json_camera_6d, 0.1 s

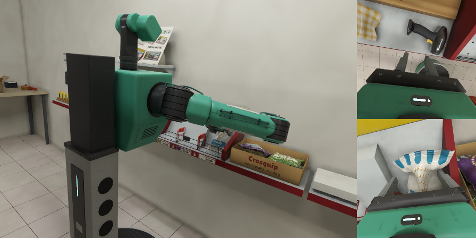R 254 76 1322, 44 42 79, 80 22 -56, 110. L -281 -68 1553, 8 89 45, 80 21 -56, 44. Base. Camera 496, 8 -96 -26
{"right": {"position": [0.254, 0.076, 1.322], "rotation": [0.414, -0.879, 0.237, 0.796, 0.223, -0.562], "gripper": 0.110}, "left": {"position": [-0.281, -0.068, 1.553], "rotation": [0.595, -0.407, 0.693, 0.799, 0.214, -0.561], "gripper": 0.044}, "base": [0.000, 0.000, 0.000]}

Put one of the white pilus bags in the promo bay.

{"right": {"position": [0.244, 0.058, 1.293], "rotation": [0.433, -0.859, 0.273, 0.796, 0.223, -0.562], "gripper": 0.110}, "left": {"position": [-0.281, -0.068, 1.553], "rotation": [0.596, -0.407, 0.693, 0.799, 0.215, -0.561], "gripper": 0.044}, "base": [0.000, 0.000, 0.000]}
